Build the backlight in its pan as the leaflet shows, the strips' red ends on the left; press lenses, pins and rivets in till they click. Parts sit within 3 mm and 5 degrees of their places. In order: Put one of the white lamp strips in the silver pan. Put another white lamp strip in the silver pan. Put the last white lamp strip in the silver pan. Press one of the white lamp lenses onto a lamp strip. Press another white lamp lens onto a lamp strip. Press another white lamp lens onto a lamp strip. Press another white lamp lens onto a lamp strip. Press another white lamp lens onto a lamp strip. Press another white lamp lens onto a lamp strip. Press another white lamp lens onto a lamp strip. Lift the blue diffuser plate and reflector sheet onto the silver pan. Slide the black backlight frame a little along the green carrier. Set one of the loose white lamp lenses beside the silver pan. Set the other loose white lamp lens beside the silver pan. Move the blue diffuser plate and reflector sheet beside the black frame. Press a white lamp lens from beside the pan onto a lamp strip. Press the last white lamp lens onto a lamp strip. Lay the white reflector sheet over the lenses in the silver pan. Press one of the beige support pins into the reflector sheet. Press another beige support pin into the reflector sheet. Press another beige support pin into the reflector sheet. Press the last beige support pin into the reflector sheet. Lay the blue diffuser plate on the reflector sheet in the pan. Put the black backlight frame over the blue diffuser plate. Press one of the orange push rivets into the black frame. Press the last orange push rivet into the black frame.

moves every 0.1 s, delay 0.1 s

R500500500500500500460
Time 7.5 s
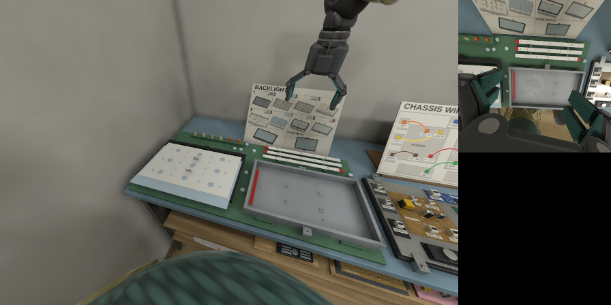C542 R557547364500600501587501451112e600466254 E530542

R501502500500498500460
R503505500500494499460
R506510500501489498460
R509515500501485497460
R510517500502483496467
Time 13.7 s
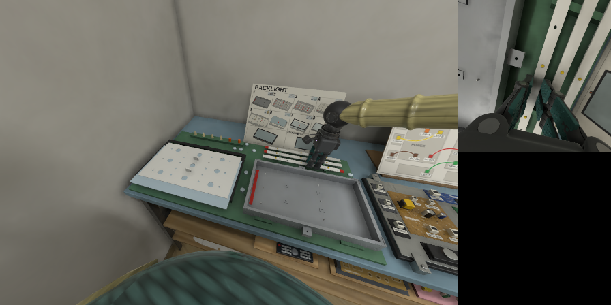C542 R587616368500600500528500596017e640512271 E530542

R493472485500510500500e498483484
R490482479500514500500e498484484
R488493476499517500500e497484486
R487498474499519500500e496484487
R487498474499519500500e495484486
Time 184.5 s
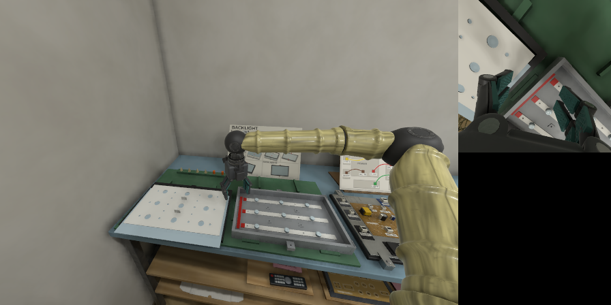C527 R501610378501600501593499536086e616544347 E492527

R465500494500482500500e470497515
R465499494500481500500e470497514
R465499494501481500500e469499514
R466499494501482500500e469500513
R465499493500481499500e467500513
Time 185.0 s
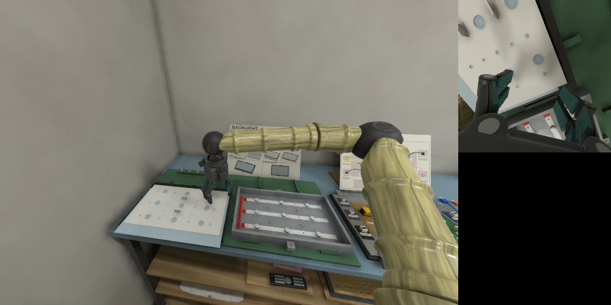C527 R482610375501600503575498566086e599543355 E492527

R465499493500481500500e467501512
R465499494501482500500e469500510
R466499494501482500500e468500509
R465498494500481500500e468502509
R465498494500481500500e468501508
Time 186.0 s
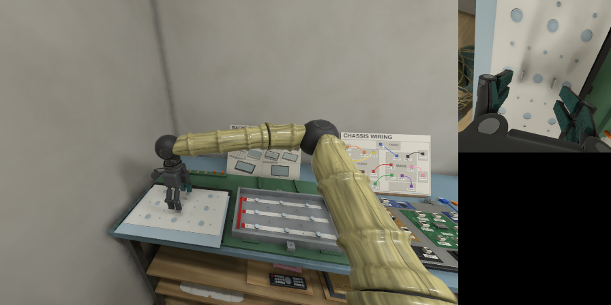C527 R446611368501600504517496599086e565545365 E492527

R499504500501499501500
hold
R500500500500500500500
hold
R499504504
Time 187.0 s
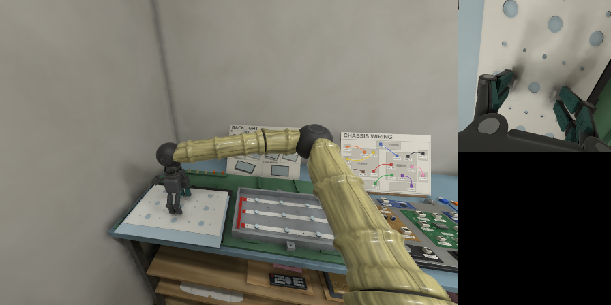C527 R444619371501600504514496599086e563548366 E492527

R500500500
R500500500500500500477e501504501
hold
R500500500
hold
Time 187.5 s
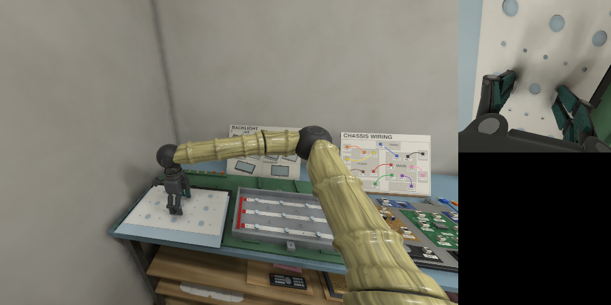C527 R444619370501600504513496599072e563549366 E492527

hold
hold
R500490499
R503481499
R519480498e520491495
R537486496e538497493
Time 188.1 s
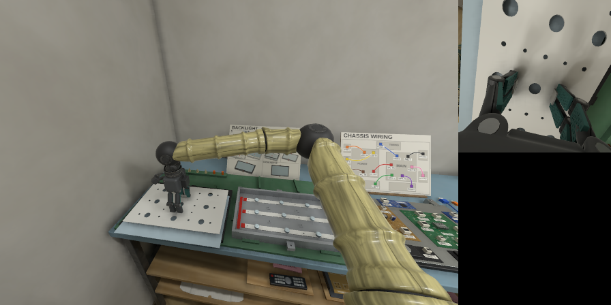C527 R445615370501600504513496599073e564547365 E492527

R549493496e549501491
R552497496499500500500e552501488
R552499495498500500500e554501485
R553499495e553504483
R554499496e552506481
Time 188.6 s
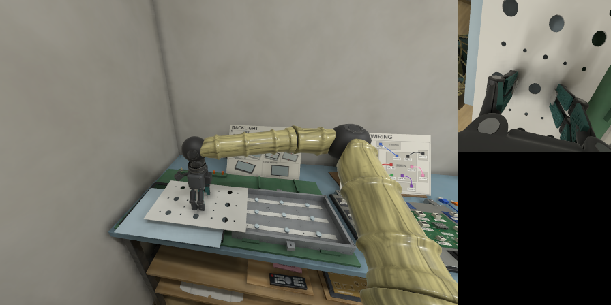C527 R470611368500600504513497599073e590546360 E492527

R554500496499501499500e552506478
R554500495e552505475
R553499495498500500500e550508473
R553499495e550509470
R554500496e547510468
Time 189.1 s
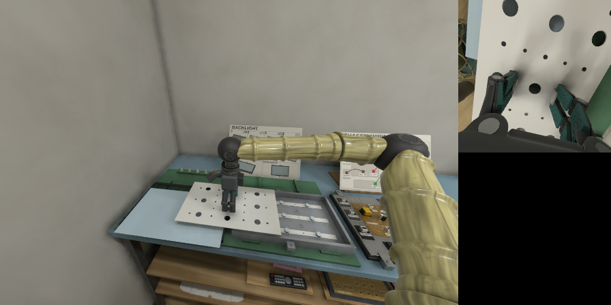C527 R500611366499600502514498599073e618550347 E492527

R553499496e545510466
R553499496499501499500e544512464
R554499496e542512461
R553500496499500499500e540512460
R549502495e535515462
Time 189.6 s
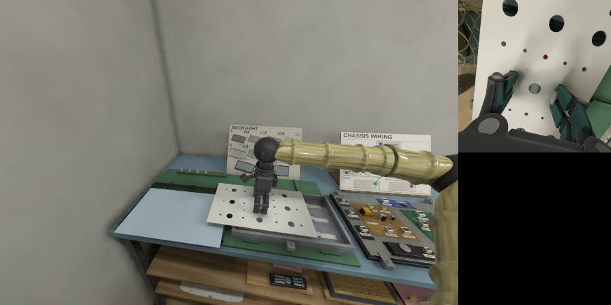C527 R529611364499600501514499599073e644556327 E492527

R544505495499500500500
R535507496
R525507498
R512505499
hold
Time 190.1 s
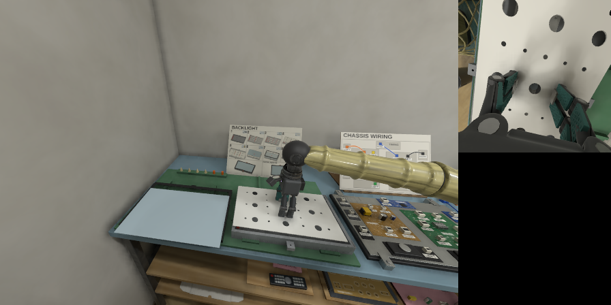C527 R551614362499600500514500599073e659563309 E492527

hold
hold
hold
R500501500500500499500
R501503500500500498500
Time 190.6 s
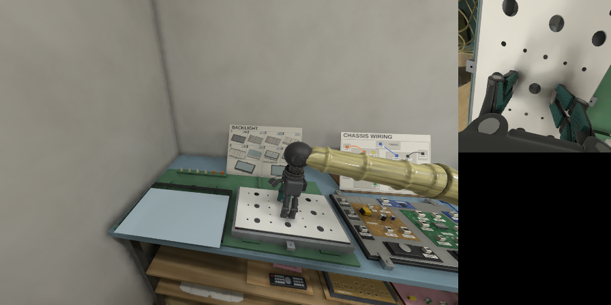C527 R552615362499600500514500599073e660564309 E492527

R500505499
R500505499
R500505500
R499505500
R499505500
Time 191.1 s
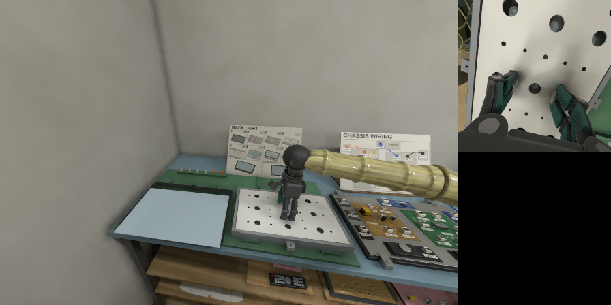C527 R552618362501600500514500599073e659564309 E492527

R500505500
R500505499
R499505499
R499504500
R500504500
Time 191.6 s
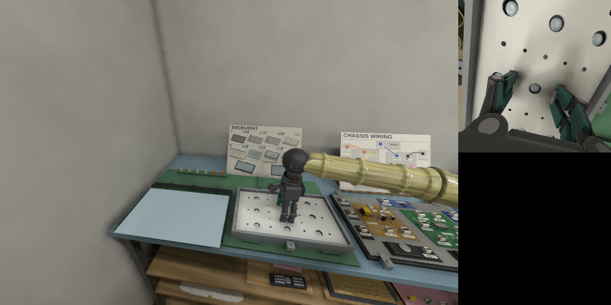C527 R552621362501600500514500599073e659565309 E492527

R500505500
R499505500
R499504500
hold
hold
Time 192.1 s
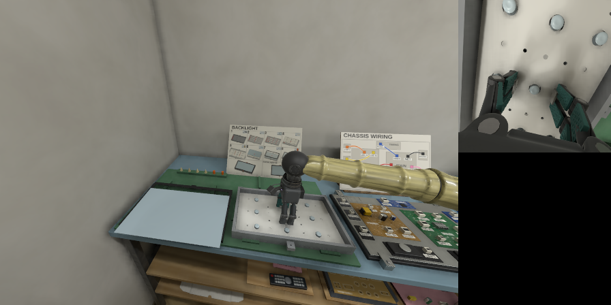C527 R552623362501600499514500599073e660566309 E492527

hold
R500500500500500500511
hold
hold
R499500499
R499494499
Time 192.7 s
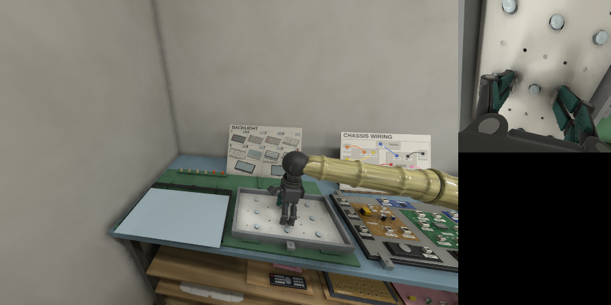C527 R552623362501600499514501599084e660566309 E492527

R500485500
R495476504e495495506
R485472511
R474479520
R464490529
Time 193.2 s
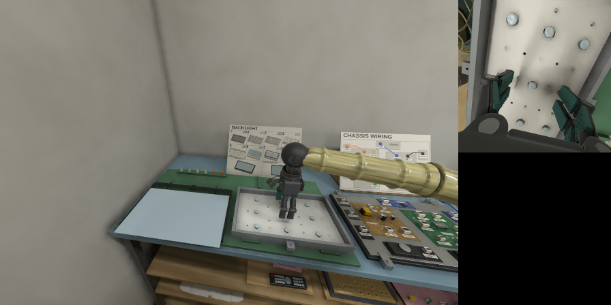C527 R549614364500600500514500599084e657563312 E492527

R458499533500500499460
R456502534500500500460e461491542
R456502534501500500460e460496540
R457502534501500500465e459496537
R456502534e458495534
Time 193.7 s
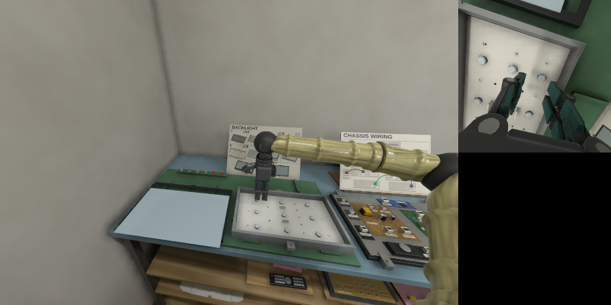C527 R528612381501600499514501599039e637556334 E492527

R456502534e458495531
R457502534e457497529
R457502535e457499527
R457502535501501501500e456500525
R457502534e454500523
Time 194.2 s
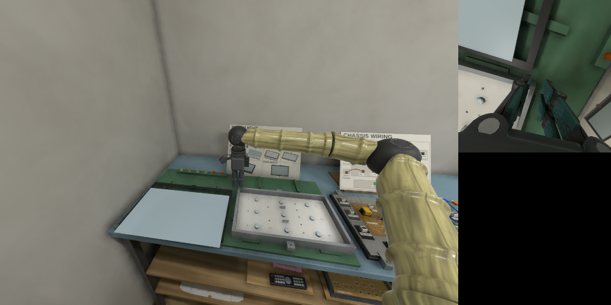C527 R504613400501600499514501599024e612554352 E492527

R457502534e453500521
R456502534e451502520
R456502534e450503518
R457502535e449503515
R457501535e447504513
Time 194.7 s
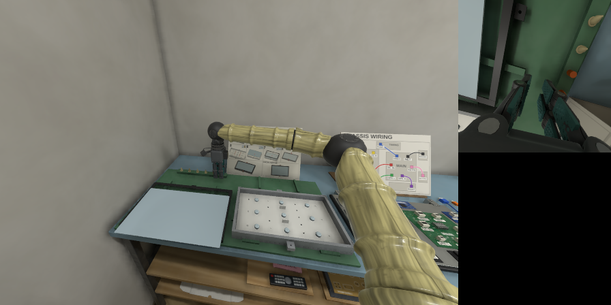C527 R480614419501600498515502599024e585555363 E492527

R457502534e446506511
R463501529e452504508
R472501522502500500500e464503504
R484500514
R494500506
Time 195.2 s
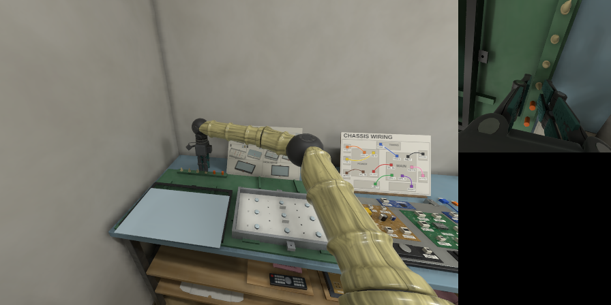C527 R460615435501600498515502599024e558557368 E492527

hold
hold
R500500500
hold
hold
R500501500
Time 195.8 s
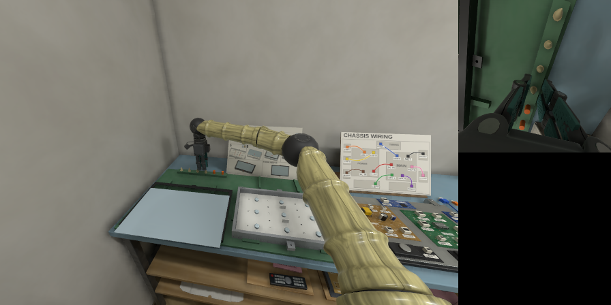C527 R458615437501600500515500599024e556557368 E492527

hold
R500500500
hold
hold
R500507500
R501513501500499501500
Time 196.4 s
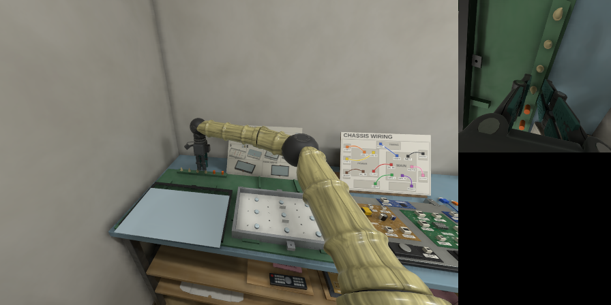C527 R458615437501600500515500599024e556557368 E492527

R501515501
R501513500
R500507499
R500501500
hold
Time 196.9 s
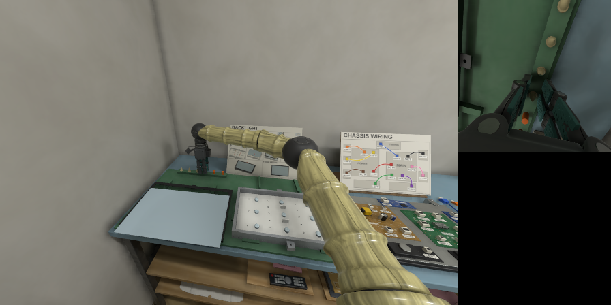C527 R458621437500600500514500599024e557560369 E492527

R500499500500500500483
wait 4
R500500500500500500495
hold
hold
R499494500e500501500
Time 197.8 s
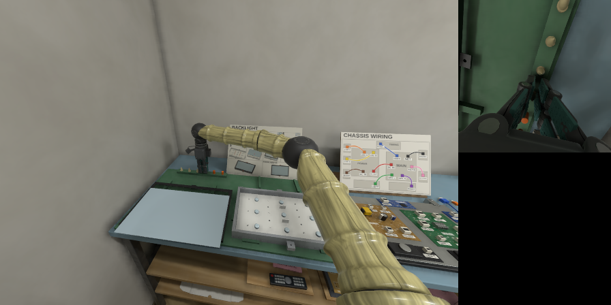C527 R458621437500600500514501599011e557560369 E492527

R500486499e500497500
R501476499e501490498
R505469496e505484497
R519476484e526486495
R534489471e546490493
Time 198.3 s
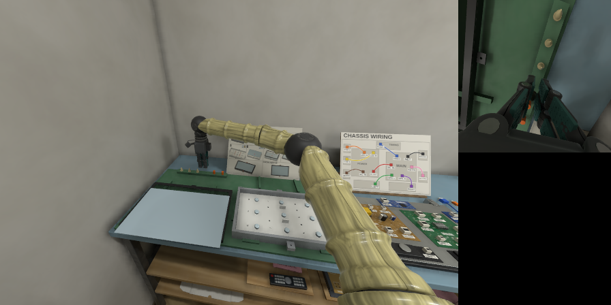C527 R460611435500600500514500599011e558556368 E492527

R542497466e555494490
R543499464e555497488
R541500464e552497486
R542500464e551498484
R543500464e549501483
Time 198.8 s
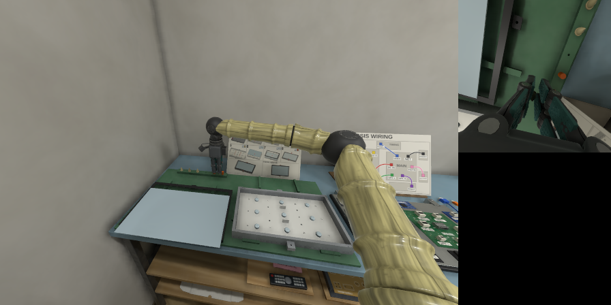C527 R482609417500600501514499599011e586552362 E492527

R542500465e548503481
R542501465e547501478
R542500464e546501476
R542500464e545502474
R542500464e543504473
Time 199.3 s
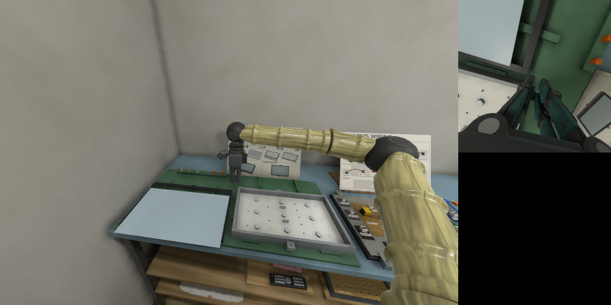C527 R506609398499600501514499599011e613552351 E492527

R542500465e543506471
R542500464e542504468
R542500464e541506466
R542500464e540509464
R542500465e539510462
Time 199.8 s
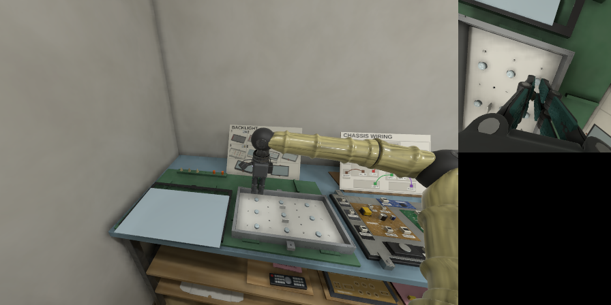C527 R529609379499600501514499599011e637555334 E492527

R542500465e537510460
R542500464e536511457
R541500464e536514454
R541501465e534516452
R539503467e530518453
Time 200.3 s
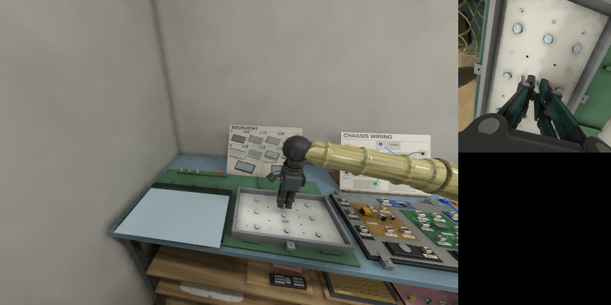C527 R552609360499600501514499599011e658561310 E492527

R527514477e520515466
R513525488e511513482
R504521496
R501512499
hold
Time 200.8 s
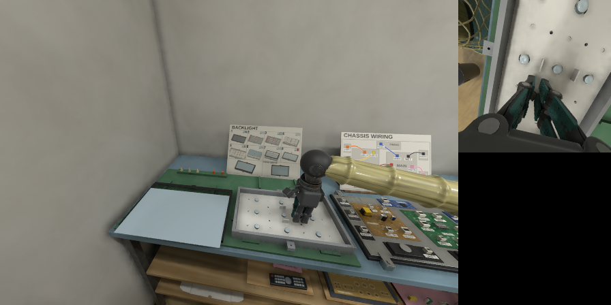C527 R562617351500600500514500599011e668569295 E492527

R499501500
hold
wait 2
R500501500
R500502500
R500503500
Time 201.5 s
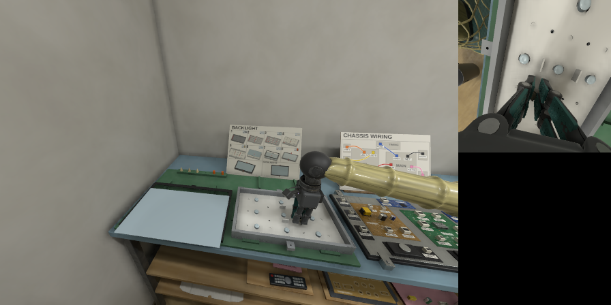C527 R562618351500600500514500599011e668569295 E492527

R500504500
R499505500
R499505500501500500500
R500506500
R500507500
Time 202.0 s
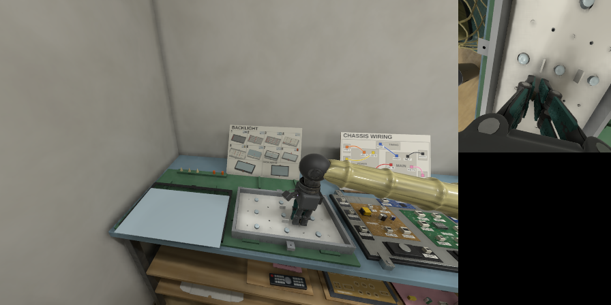C527 R562620352500600500514500599011e668570295 E492527

R500507500
R500509500
R500509500
R500500500
hold
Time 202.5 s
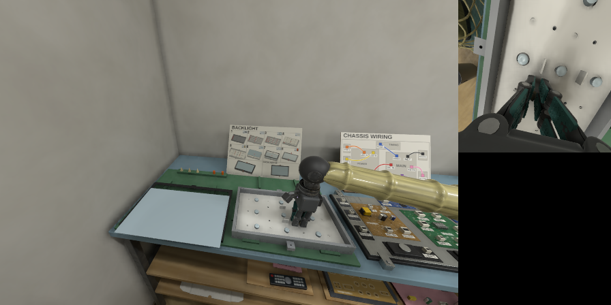C527 R562622352500600501514499599011e668570295 E492527

hold
hold
hold
hold
R499500500500500500511
hold
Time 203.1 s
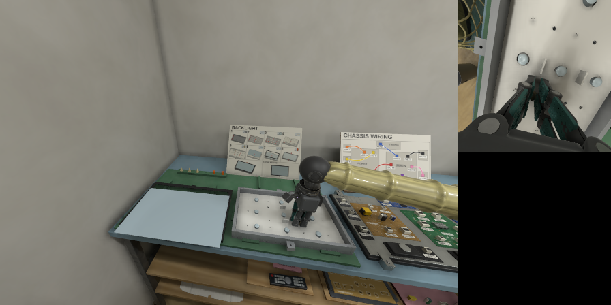C527 R562622351500600501514499599011e668570295 E492527

hold
hold
hold
R500493500
R500483500
R492477505500500500503
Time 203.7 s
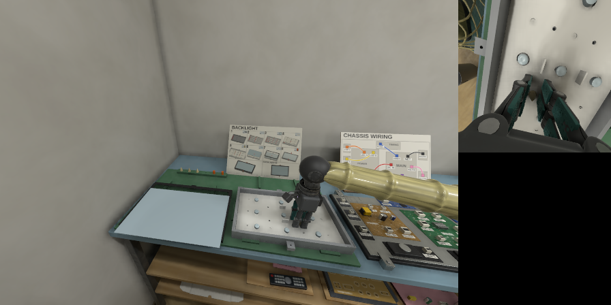C527 R562621351500600501514500599022e668570295 E492527

R482475513
R470482523
R461493530
R457500532e465487550
R456502533e465490547
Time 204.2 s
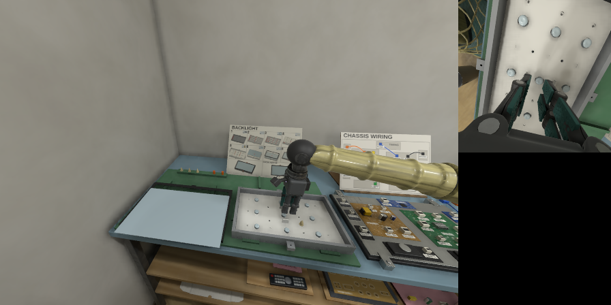C527 R550611361500600500514500599025e659561310 E492527

R456502533e461489545
R456502532e460491542
R456502532e460493539
R456501533e459492536
R455501533e456494535
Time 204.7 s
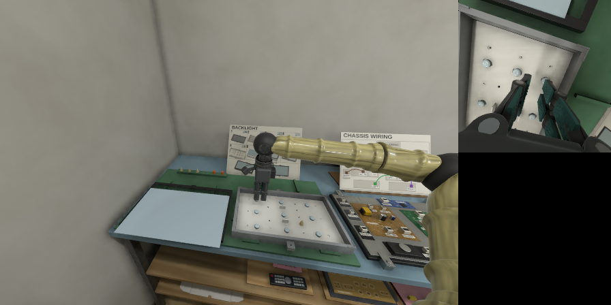C527 R526612378500600500514500599025e637556334 E492527

R456502533e457497532
R456502533e456498530
R456502533501500500500e455498528
R456502533e453499526
R456502534e454500523
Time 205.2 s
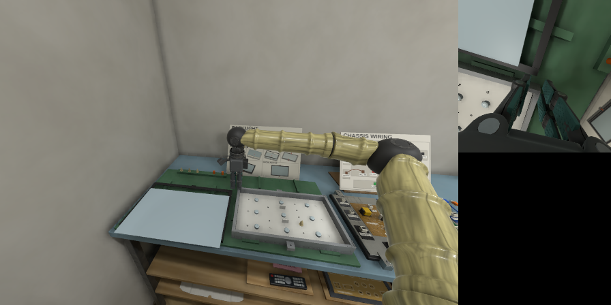C527 R502613397500600499514501599025e612554351 E492527

R456501534e453500521
R456501533e450501520
R455502533e451502517
R456502533e450503515
R456501534e448504513
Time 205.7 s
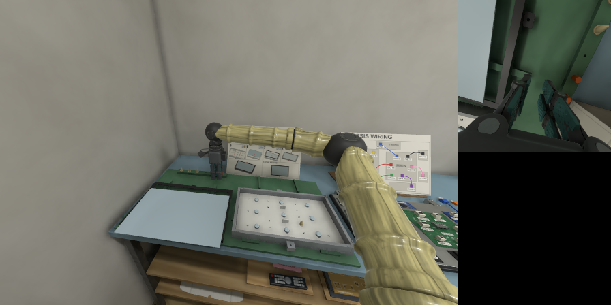C527 R478614415500600499514501599025e585554363 E492527

R456501534e444505512
R456502533e444506509
R456502533e442506506
R463501528e450506503
R473501521
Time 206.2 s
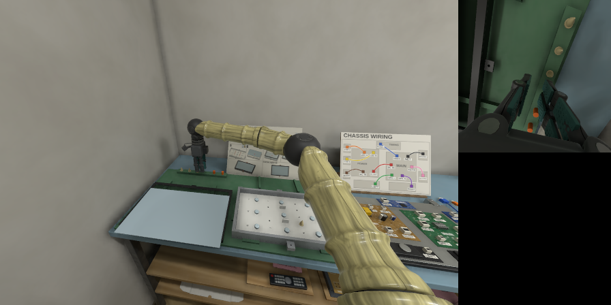C527 R453614433500600499514501599025e554557368 E492527

R485500513
hold
R500500501
hold
R500500500500500500500
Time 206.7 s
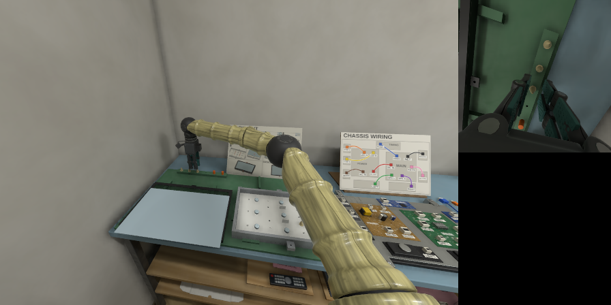C527 R446615439500600500514500599025e542558368 E492527

R500500500
R500502500
R501508500
R501514499
R501516499
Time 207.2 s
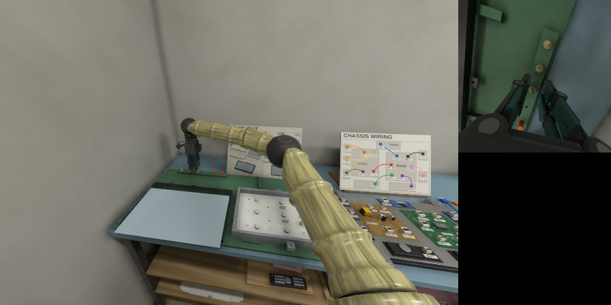C527 R446616439500600500514500599025e542559369 E492527

R500513500
R500507500
hold
hold
R500499500500500500482
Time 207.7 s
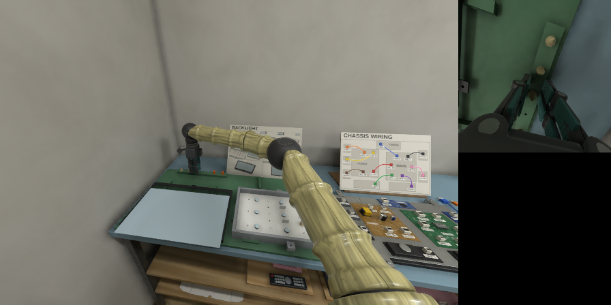C527 R446622439500600500514500599025e543561369 E492527

hold
hold
hold
hold
R499500500500500500495
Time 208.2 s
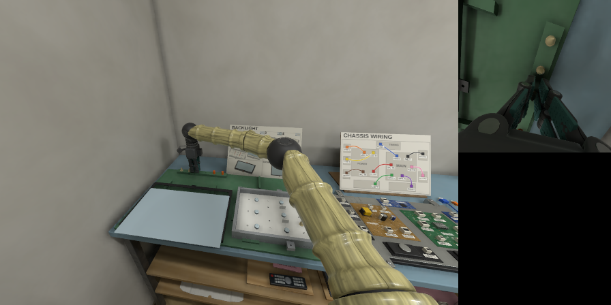C527 R446622439500600500514500599011e543561369 E492527

Re499505501
R500500499
hold
R500498500
R500493500
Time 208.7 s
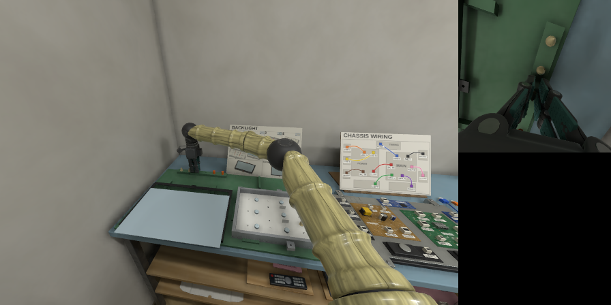C527 R446621439500600500514500599011e543562369 E492527

R500486500
R502474499
R507468495e509483497
R524477485e533487498
R541491476e555492497
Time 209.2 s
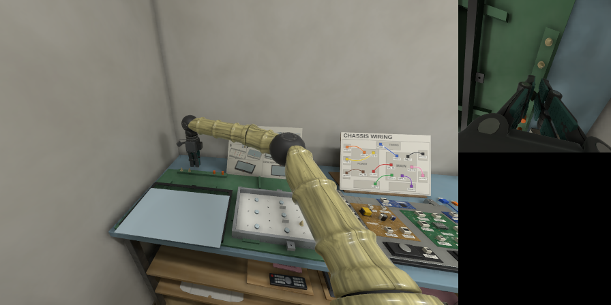C527 R449610437500600500514500599011e545556368 E492527

R549497472e562495495
R549499471e560496492
R547500471e556497490
R548500471e554499488
R549500471e554499485
